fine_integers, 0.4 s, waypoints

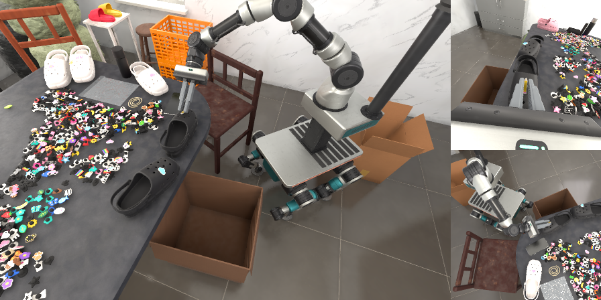R 671 -148 853, 53 65 -54, 78 -62 3, 11. Camera 810 504 1438, -28 -54 -79, -90 43 2
67073,-14815,85319,-21992,-10839,-12228,1145

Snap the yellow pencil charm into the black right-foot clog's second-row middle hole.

67218,-14835,84865,-21998,-10831,-12203,577
